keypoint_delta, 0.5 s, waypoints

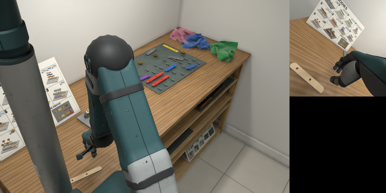R -186 832 651, 1 100 3, -52 -3 86, 20, tips 15 29 125, 24 64 126, 6 64 126. Base. Camera 924, 2 64 77, 100 -3 0

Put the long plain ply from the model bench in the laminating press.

R500500501503500495498500503t500500500i500500500m500500500 B431500499
